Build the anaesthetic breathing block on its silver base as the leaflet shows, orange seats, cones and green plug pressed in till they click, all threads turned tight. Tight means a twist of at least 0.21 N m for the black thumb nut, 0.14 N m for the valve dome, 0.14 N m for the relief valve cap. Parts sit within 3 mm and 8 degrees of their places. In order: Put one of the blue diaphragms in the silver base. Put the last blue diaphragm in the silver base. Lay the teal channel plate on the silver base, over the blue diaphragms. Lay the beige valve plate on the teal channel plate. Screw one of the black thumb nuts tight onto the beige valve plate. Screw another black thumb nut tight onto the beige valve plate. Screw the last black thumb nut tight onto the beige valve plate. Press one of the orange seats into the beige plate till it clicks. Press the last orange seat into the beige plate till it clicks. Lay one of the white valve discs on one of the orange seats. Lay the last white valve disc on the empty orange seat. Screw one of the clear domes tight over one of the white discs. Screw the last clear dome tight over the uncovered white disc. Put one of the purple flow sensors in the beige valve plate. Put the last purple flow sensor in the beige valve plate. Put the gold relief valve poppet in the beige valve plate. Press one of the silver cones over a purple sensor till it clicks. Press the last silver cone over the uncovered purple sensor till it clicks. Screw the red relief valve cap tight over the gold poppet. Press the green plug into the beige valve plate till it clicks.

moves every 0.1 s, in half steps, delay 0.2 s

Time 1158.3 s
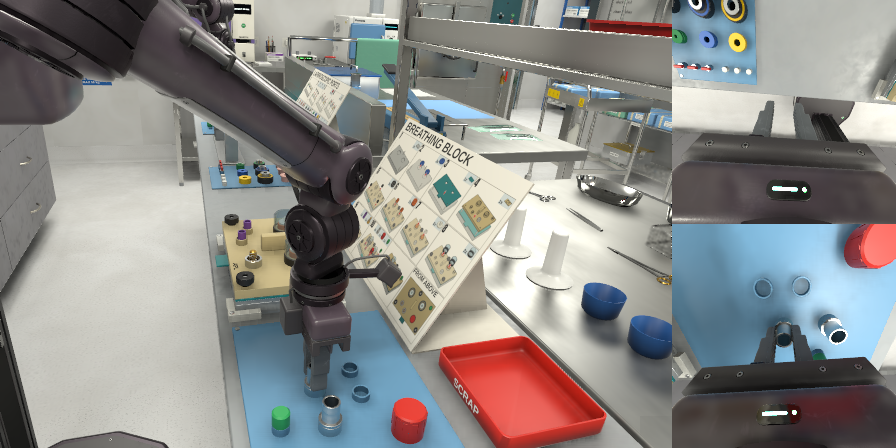C524 R504611378500600500532500405021e464498332 L436577550500600500528500404027e366493564

hold
R498482498
R498462500
R493438516500496500500
R484424535500490500500
R471438567500482500500e519474523
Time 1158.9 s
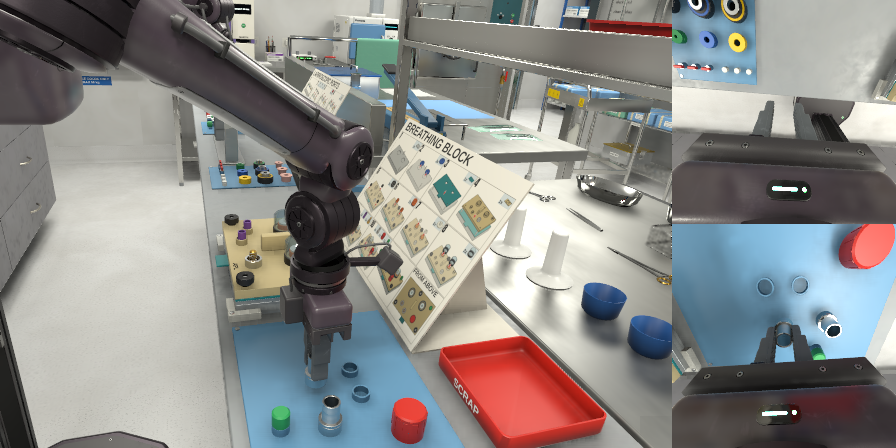C524 R504607378500600501532500405021e463497331 L436577550500600500528500404027e366493564

R460466594498476500500
R457480608498474500500
R455482608500474502500
R453482608500474502500
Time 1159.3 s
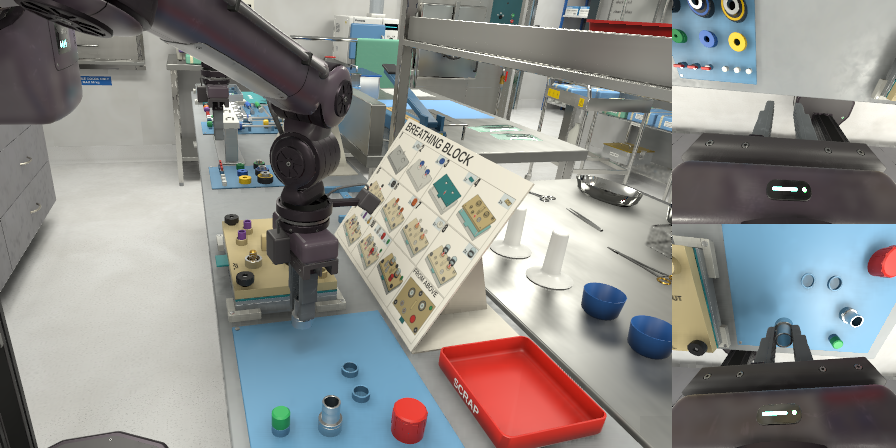C524 R497595395501600500546499411021e466492335 L436577550500600500528500404027e366493564

R453482606500472500500e544490584
R455482606502472500500e538488588
R455480606502474500500e532492595
R455482606500474500500e527496603
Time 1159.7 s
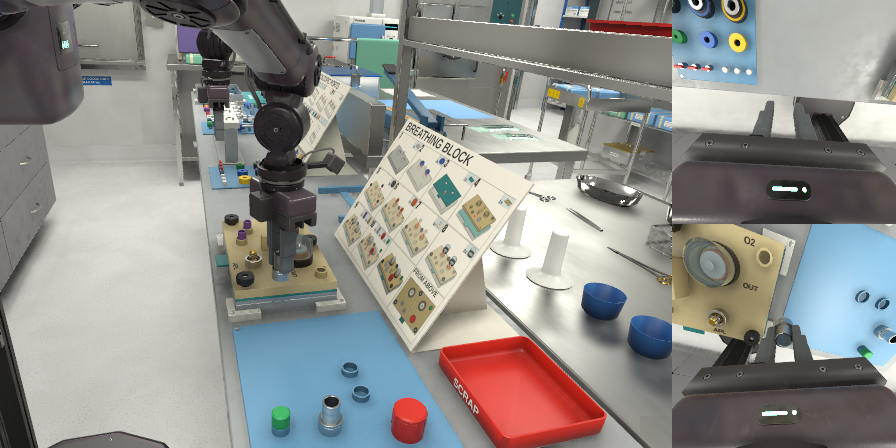C524 R488591420500600500564500423021e477491351 L436577550500600500528500404027e366493564

R457482606500472500500e519496605
R457482604502472500500e509494606
R455480604502474500500e499480610
R455480604502474500500e489472613
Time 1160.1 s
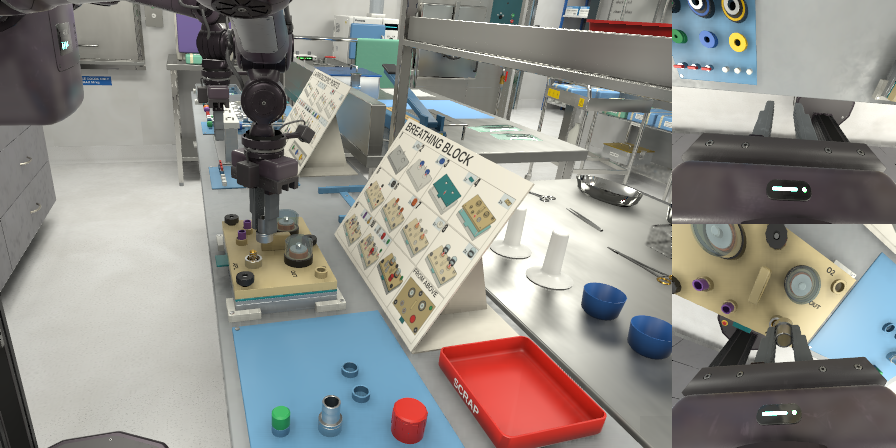C524 R478587444500600500579500438021e482489374 L436577550500600500528500404027e366493564

R456484602500474500500e481484611
R464500582500478500500e480500589
R475516559502484500500e483514565
R487522529
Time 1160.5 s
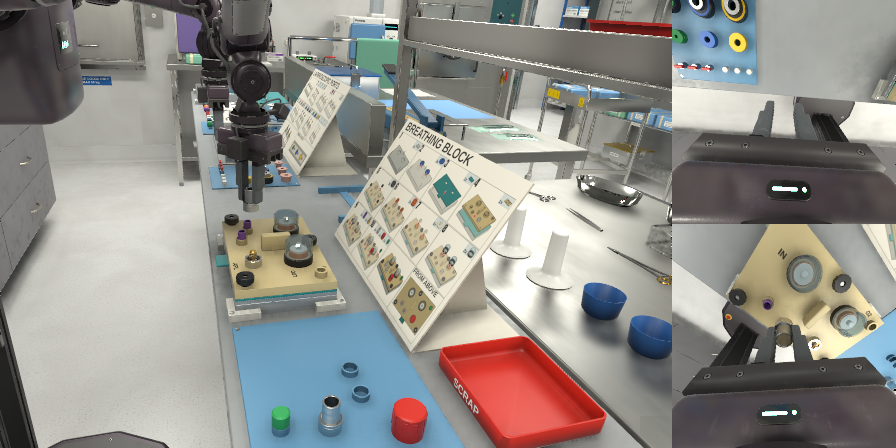C524 R469584465500600499588500453021e480485398 L436577550500600500528500404027e366493564

R496522504502498500500
R500512494
hold
R498500498
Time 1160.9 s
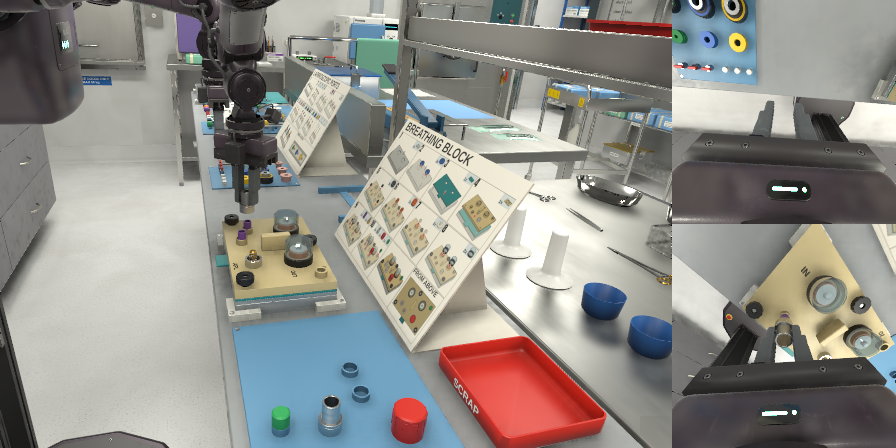C524 R466589473500600500592500460021e478488407 L436577550500600500528500404027e366493564

hold
R498500498
R498512498
R498526496
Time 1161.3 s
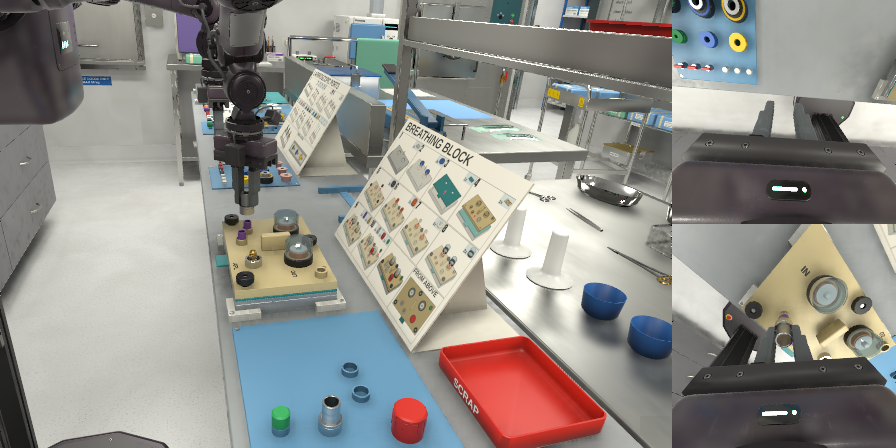C524 R466589473500600500592500460021e478488407 L436577550500600500528500404027e366493564

R498530498
R500528498
R500520496
R498508498500508500500
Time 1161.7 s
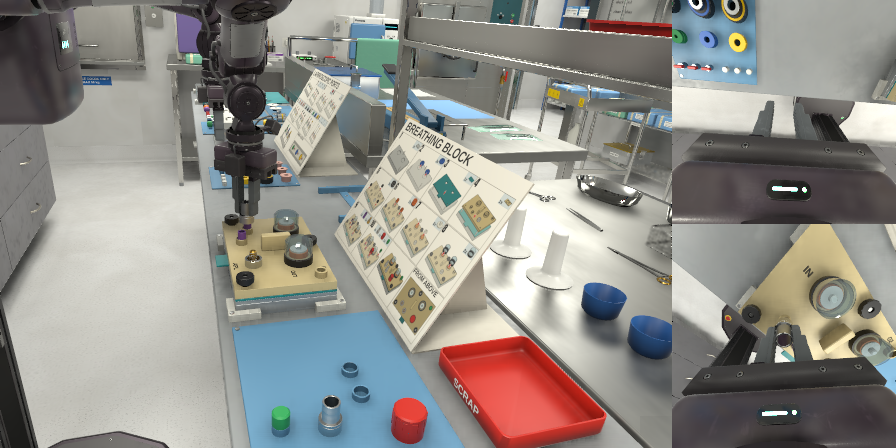C524 R466595474500600500592500460021e478491408 L436577550500600500528500404027e366493564

R498504498500546500500
R496504496500588500500
R498506494500606500500
R498506496500610500500
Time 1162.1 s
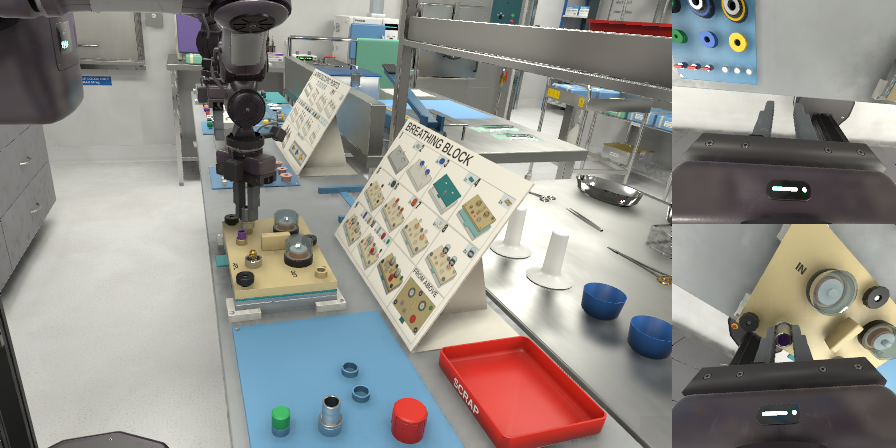C524 R466597474500600500579500439021e478494408 L436577550500600500528500404027e366493564

R498508496500610500500e500530496
R498508496500610500500e498512504
R498508498500610500500e498506504
R498508498502610500500e500508500
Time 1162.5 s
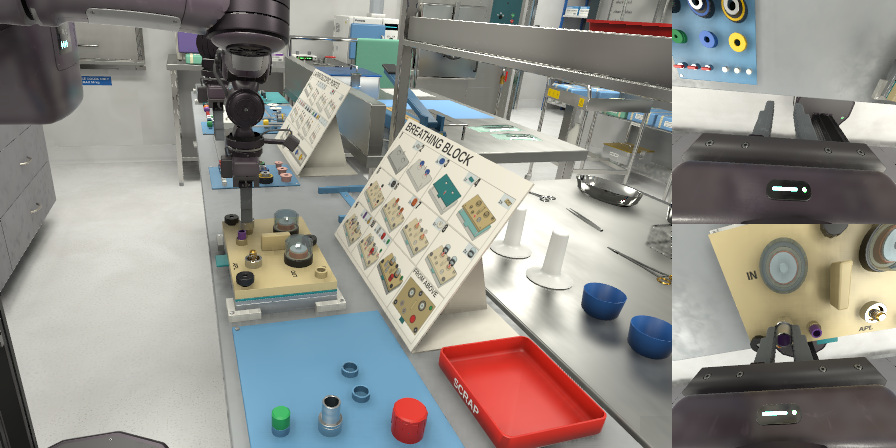C524 R466597473500600500508500400021e479501406 L436577550500600500528500404027e366493564

R498510496502610500500e500504500
R498510496500602500500e498506504
R500510496500564500500e498508504
R500508496
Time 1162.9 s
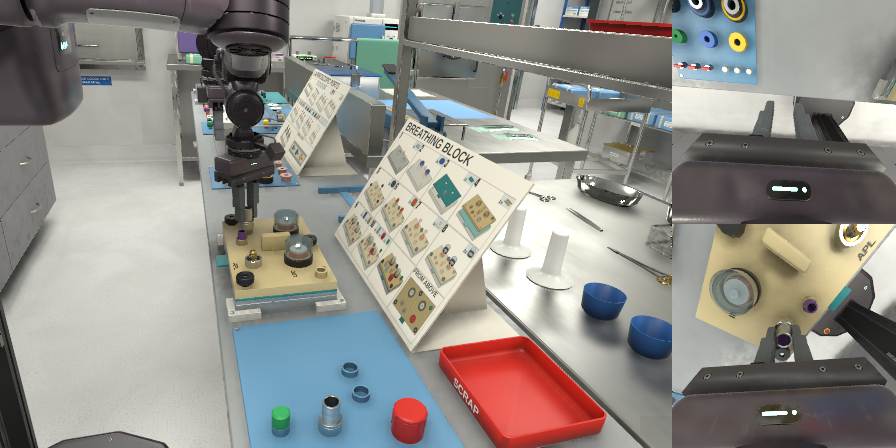C524 R466597473500600500432500427021e479501406 L436577550500600500528500404027e366493564

hold
hold
R500498496500498500500
R500492496500490500500
R500488498500468500500
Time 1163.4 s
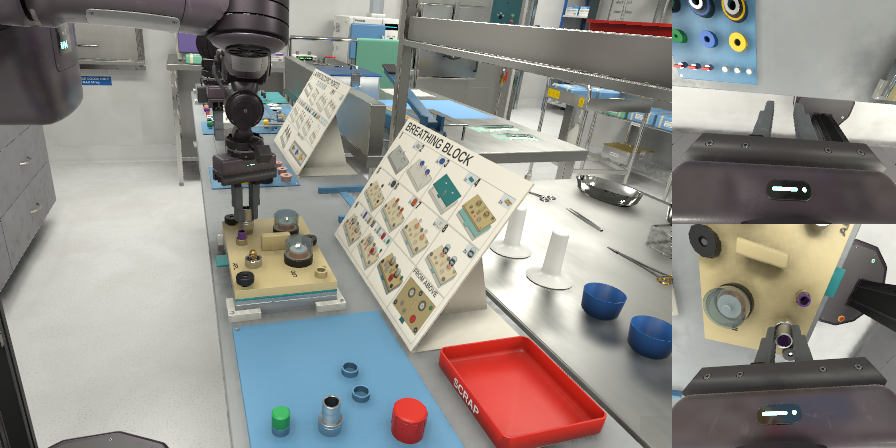C524 R466597474500600500420500440021e479501406 L436577550500600500528500404027e366493564

R498486498500444500500
R496488496500426500500
R498488496500416500500
R498488498500412500500e496466510
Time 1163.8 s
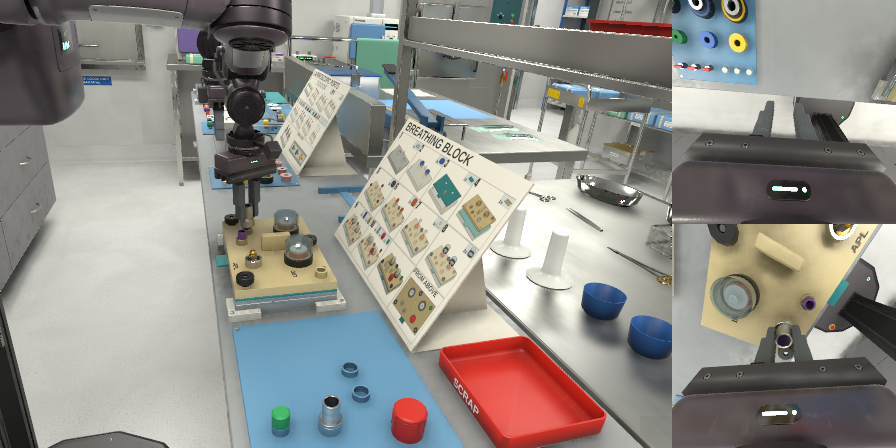C524 R466595474500600500437500423021e479499406 L436577550500600500528500404027e366493564

R500490498500410500500e495462512
R500488498500410500500
R498488498500410500500
R498490496500410500500
